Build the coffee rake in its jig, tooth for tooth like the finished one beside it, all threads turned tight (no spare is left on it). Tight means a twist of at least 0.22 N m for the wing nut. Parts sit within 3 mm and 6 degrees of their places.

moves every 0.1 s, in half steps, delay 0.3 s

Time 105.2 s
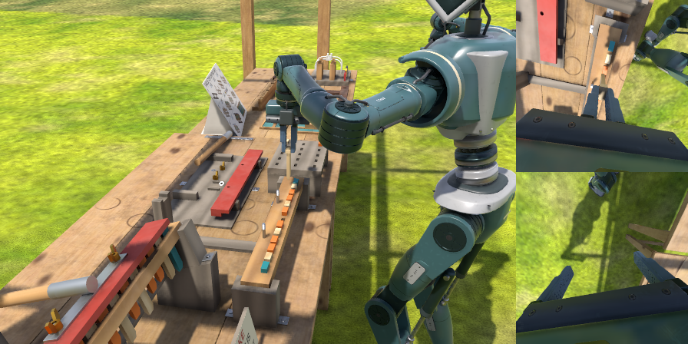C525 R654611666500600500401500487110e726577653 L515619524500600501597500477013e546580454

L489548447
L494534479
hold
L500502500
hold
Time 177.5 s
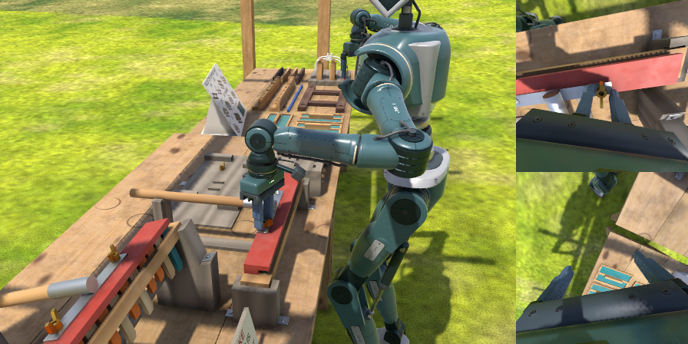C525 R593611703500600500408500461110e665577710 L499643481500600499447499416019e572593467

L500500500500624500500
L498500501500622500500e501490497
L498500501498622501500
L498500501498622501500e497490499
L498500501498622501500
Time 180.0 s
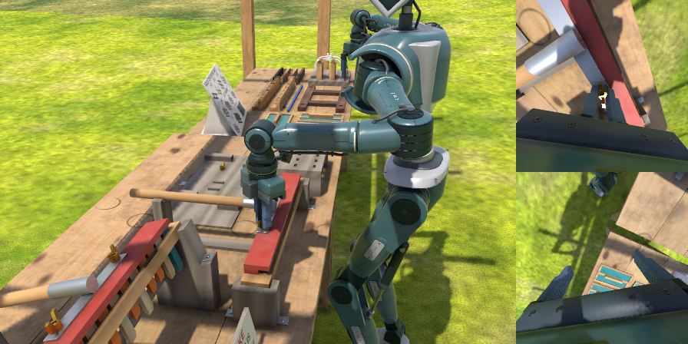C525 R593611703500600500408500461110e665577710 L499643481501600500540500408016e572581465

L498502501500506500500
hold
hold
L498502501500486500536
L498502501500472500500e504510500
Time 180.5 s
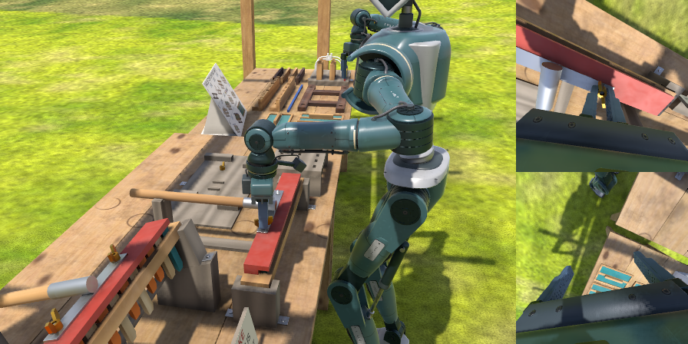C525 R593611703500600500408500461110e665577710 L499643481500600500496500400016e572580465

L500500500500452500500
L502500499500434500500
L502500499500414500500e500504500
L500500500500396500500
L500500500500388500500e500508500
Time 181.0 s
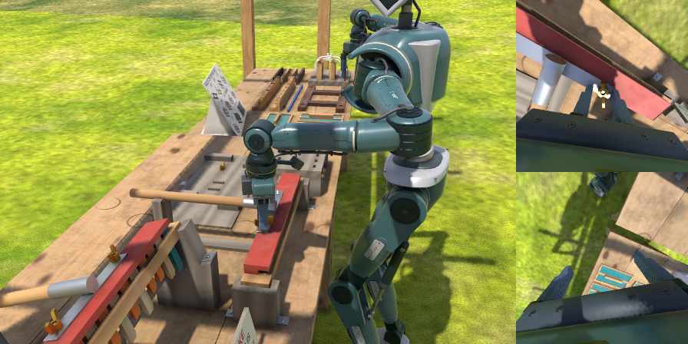C525 R593611703500600500408500461110e665577710 L499643481500600500521500402041e572581465

L500500500502386499500
L500500500503386501500e503510501
L500500500500388500500
L500500500500386500500e503510501
L500500500500386500500
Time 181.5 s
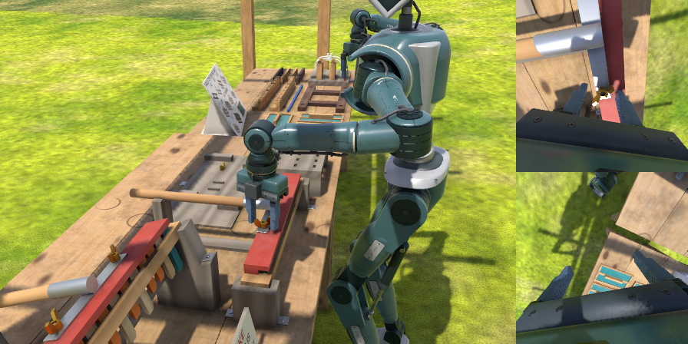C525 R593611703500600500408500461110e665578710 L499643481500600500595500470052e572582465

L500500500500386500500e503512501
L500500500500386500500
L500500500501386502500e501510502
L500500500503388501500
L500500500502386499500e503512501
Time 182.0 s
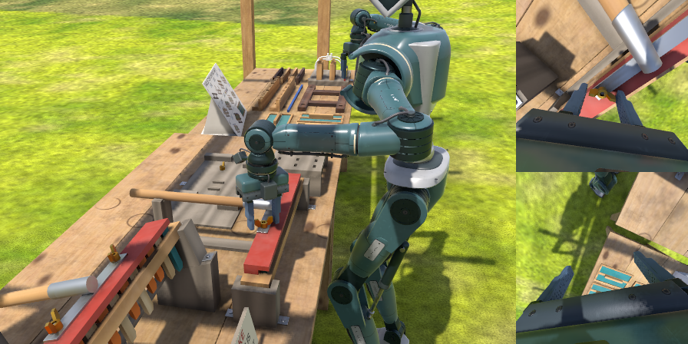C525 R593611703500600500408500461110e665577710 L499643482500600500581500559052e572584465

L500500500500386500460
L500500500500386500460e501512502
L500500500500394500460
L500500500502432499463
L500500500500482500500
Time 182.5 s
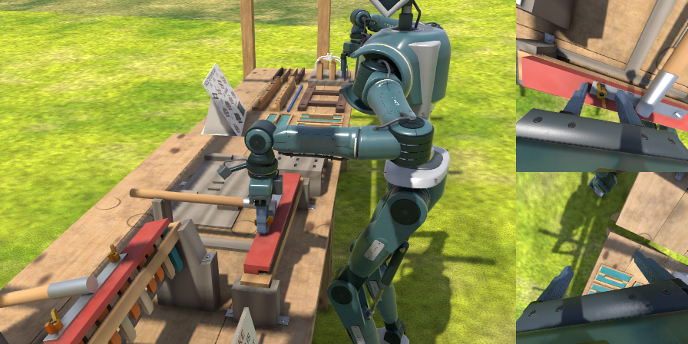C525 R593611703500600500408500461110e665577710 L499643482500600500492500600041e573587466

L500500500500540500500e500500500
L501500502500586500500
L501500502500610500500e497492499
L501500502500614500500
L500500500498614501500e500498500
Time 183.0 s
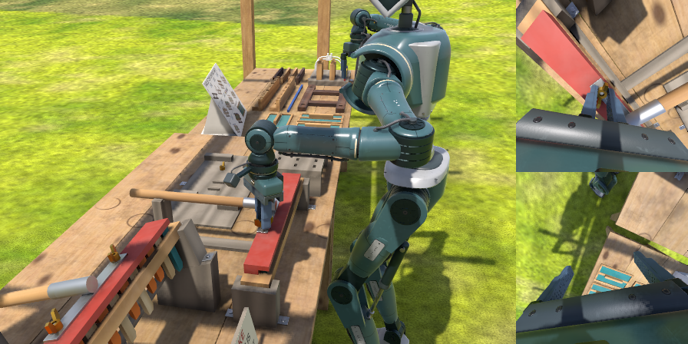C525 R593611703500600500408500461110e665577710 L499643481500600500482500598017e573586466

L500500500498612501500
L500500500498612501500e502494499
L500500500500612500500
L500500500500612500500e496492500
L500500500498610501500
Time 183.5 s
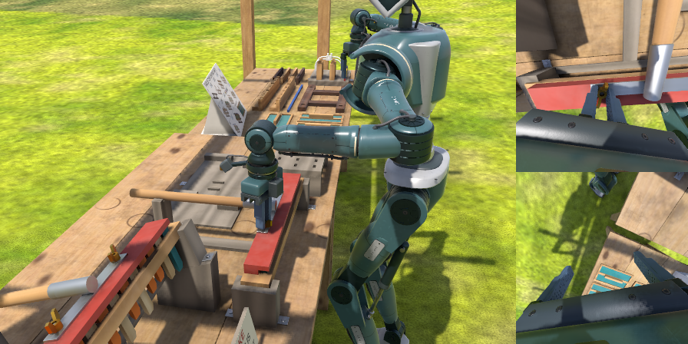C525 R593611703500600500408500461110e665577710 L499643482500600500567500574017e572584465

L500500500498612501500e500498500
L497500499498614501500
L497500499500614500500e496494500
L497500499500612500500e496494500
L497500499498610501500
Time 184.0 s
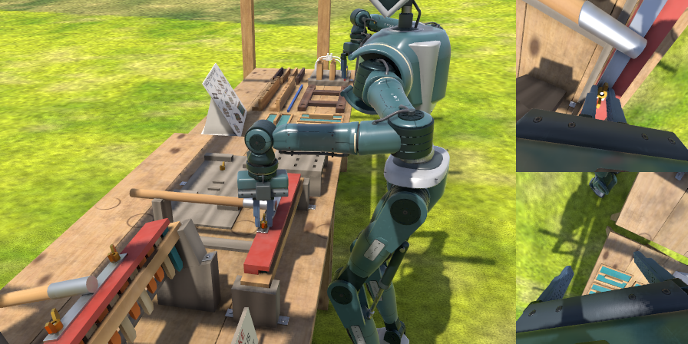C525 R593611703500600500408500461110e665577710 L500643482500600500596500472017e572582465

L497500499498612501500e502496499
L497500499498614501500
L496500500498606501500e502500499
L496500501500566500500
L496500501500526500500
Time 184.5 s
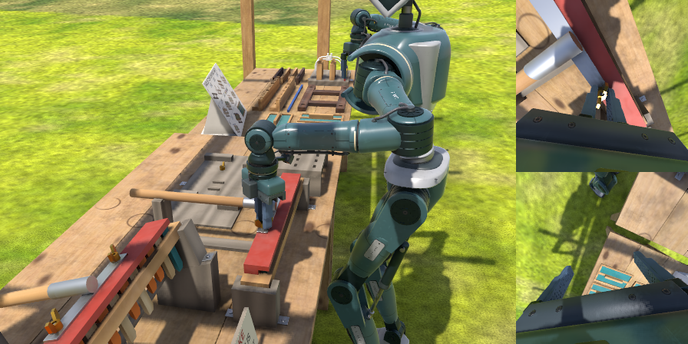C525 R593611703500600500408500461110e665577710 L500643481501600500536500407017e572581465

hold
hold
L496500501501488502535
L496500501501472502500
L498500501501452502500
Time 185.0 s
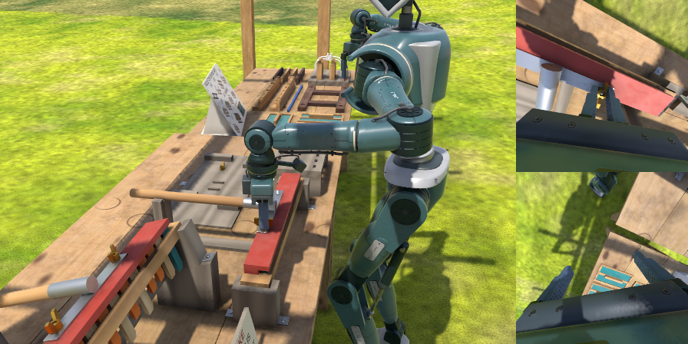C525 R593611703500600500408500461110e665577710 L500643481501600500496500400017e572581465

L500500500500434500500e500502500
L502500499500408500500e498506501
L500500500500388500500e503512501
L500500500500378500500
L500502500500376500500e498504501
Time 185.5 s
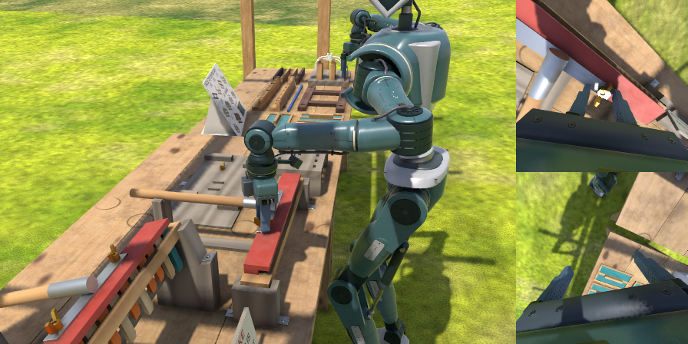C525 R593611703500600500408500461110e665578710 L499643482500600500535500406049e572581465

L500502500502378499500
L500498500503376501500e503510501
L500498500500374500500e504512500
L500500500500376500500
L500500500500376500500e504508500
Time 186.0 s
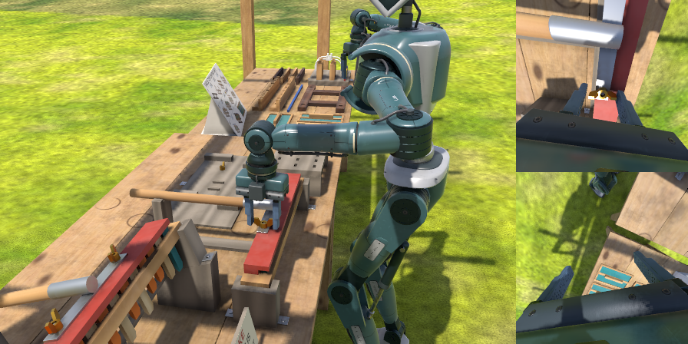C525 R593611703500600500408500461110e665577710 L499643482501600500599499489052e572583465

L500500500500376500500
L500502500500376500500e503510501
L500500500500376500500
L500500500501376502500e501510502
L500500500503378501500e501512502
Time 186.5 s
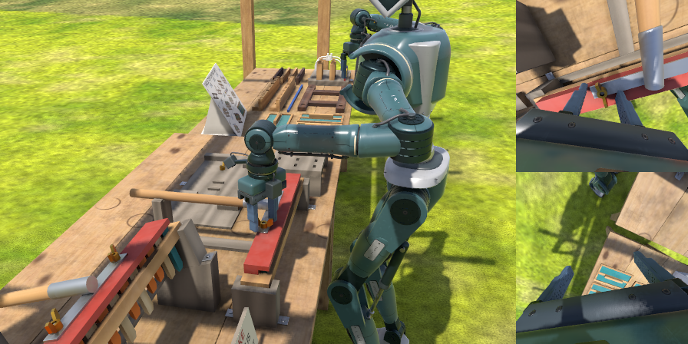C525 R593611703500600500408500461110e665577710 L499643482500600500553500585052e572585466

L500500500502378499500e501514502
L500500500502374499500
L500500500500376500500e501512502
L502500499500376500500
L500500500500376500500e499514503
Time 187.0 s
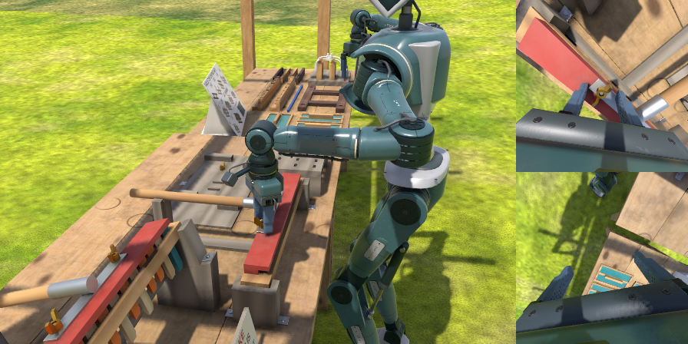C525 R593611703500600500408500461110e665577710 L499643482500600501437499578052e572587466

L500500500500376500500
L500500500502376499500e497514503
L500500500502378499460
L499500498500376500460e499514503
L500500500500384500460
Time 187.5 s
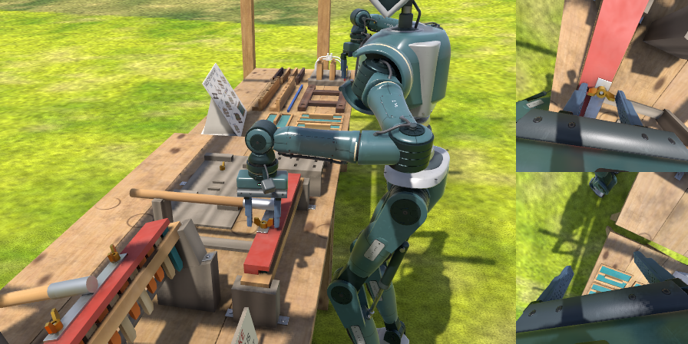C525 R592611703500600500408500461110e665577710 L499643482500600500401500488052e573590466

L500500500500426500460e499512503
L500500500500480500500
L500500500500544500500
L500500500500594500500e499488498
L500500500500620500500e499488498
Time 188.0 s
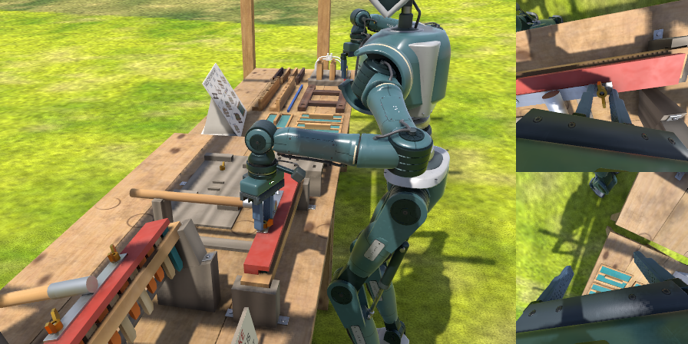C525 R593611703500600500408500461110e665578710 L499643481500600499446499416019e572593467

L500500500500624500500e499490498
L499500498498624501500
L497500499498624501500e501488497
L497500499498624501500
L497500499498624501500e497492499
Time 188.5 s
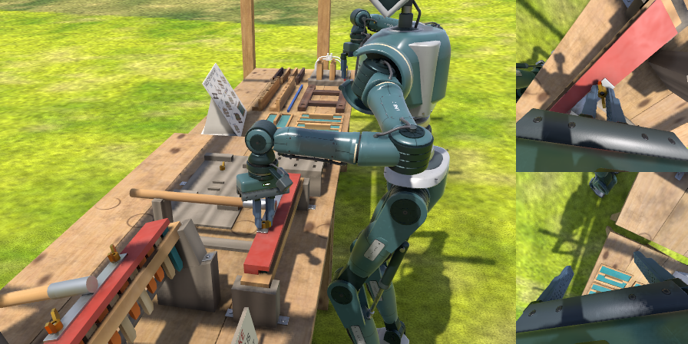C525 R593611703500600500408500461110e665578710 L499643482500600500400500500016e573589466

L497500499498626501500
L497500499498624501500e497494499
L498500501499624503500
L498500501501626502500e502494499
L498500501500624500500
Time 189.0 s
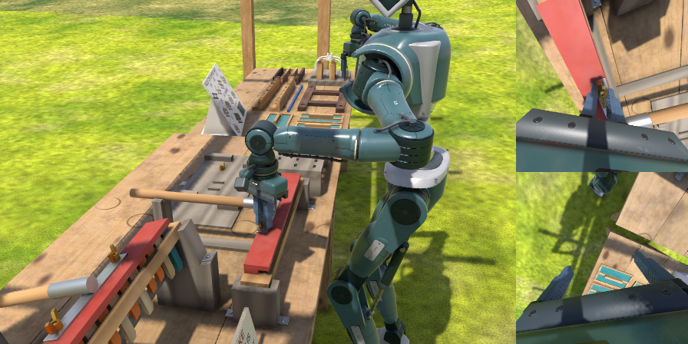C525 R593611703500600500408500461110e665578710 L500643481500600500456500590016e572587466

L498500501498624501500e496492500
L498500501498624501500
L498500501500624500500e496494500
L498500501500624500500
L498500501500624500500e496496500
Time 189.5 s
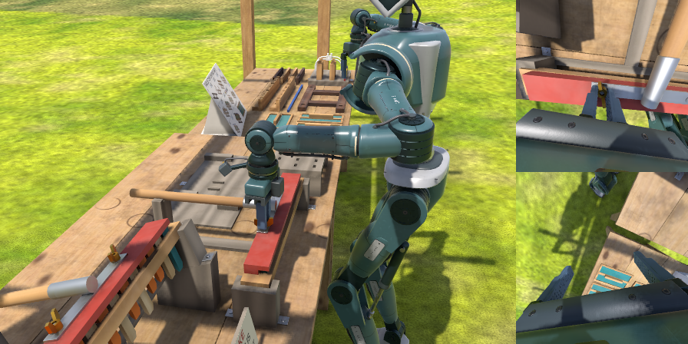C525 R593611703500600500408500461110e665577710 L500643481500600500554500584016e572584465

L499500503500622500500
L499500503500624500500e502498499
L499500503500624500500
L499500503500624500500e502496499
L499500503498626501500
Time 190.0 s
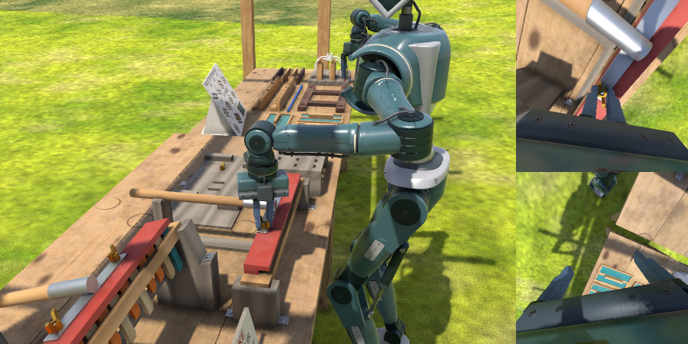C525 R593611703500600500408500461110e665578710 L500643481501600500599499489016e572582465

L499500503498624501500e502496499
L499500503500622500500
L498500501500618500500e502496499
L498500501500576500500
L498500501500534500500
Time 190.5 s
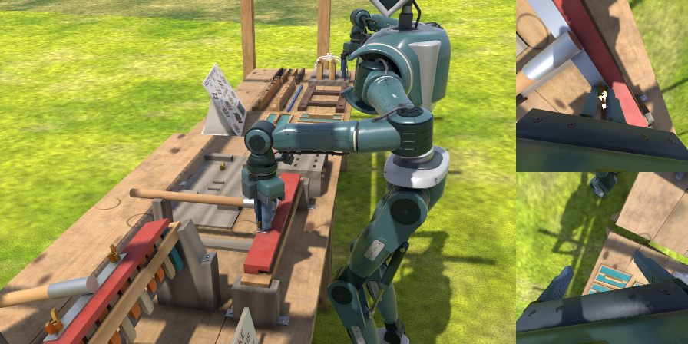C525 R593611703500600500408500461110e665577710 L499643481500600499533499406016e572580465

hold
hold
L498500501500504500517
hold
hold
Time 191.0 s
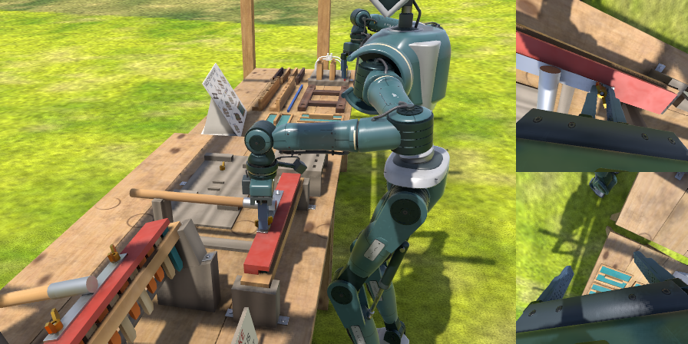C525 R593611703500600500408500461110e665577710 L500643481500600500491500400017e572580465

hold
L502496499
L502466499
L500436506500498500524e500498500
L492432537500480500500e481502501
